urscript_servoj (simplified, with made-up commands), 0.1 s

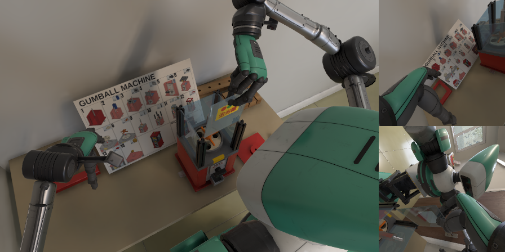R joints 113 36 -68 92 156 -103 -108, 347 -34 449, -5 55 -83, -100 0 6, 0, tips 15 39 124, 25 51 125, 6 53 125, -10 43 56, -22 42 51. L joints 120 91 -85 125 97 -74 11, 431 300 316, 0 0 -100, -91 42 0, 96, tips 15 16 121, 21 -108 123, 4 -110 123, -13 -111 119, -28 -108 100. Torso joints 205. Base. Camera 58 255 925, 48 -29 -83, -50 -86 1
right: servoj([1.9783, 0.6208, -1.1879, 1.6090, 2.7264, -1.7890, -1.8878])
right: rq_move(255)
right: set_thumb([0.015, 0.039, 0.124])
right: set_index([0.025, 0.051, 0.125])
right: set_middle([0.006, 0.053, 0.125])
right: set_ring([-0.010, 0.043, 0.056])
right: set_little([-0.022, 0.042, 0.051])
left: servoj([2.0917, 1.5962, -1.4815, 2.1826, 1.6989, -1.2935, 0.1864])
left: rq_move(0)
left: set_thumb([0.015, 0.016, 0.121])
left: set_index([0.021, -0.108, 0.123])
left: set_middle([0.004, -0.110, 0.123])
left: set_ring([-0.013, -0.111, 0.119])
left: set_little([-0.028, -0.108, 0.100])
set_torso([0.205])
set_base([0.000, 0.000, 0.0000])

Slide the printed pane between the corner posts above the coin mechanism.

right: servoj([1.9721, 0.6279, -1.1862, 1.6152, 2.7324, -1.7794, -1.8821])
right: set_thumb([0.018, 0.055, 0.118])
right: set_index([0.022, 0.042, 0.122])
right: set_middle([0.006, 0.046, 0.121])
right: set_ring([-0.010, 0.044, 0.055])
right: set_little([-0.021, 0.042, 0.051])
left: set_thumb([0.016, 0.016, 0.121])
left: set_index([0.022, -0.112, 0.121])
left: set_little([-0.028, -0.109, 0.099])
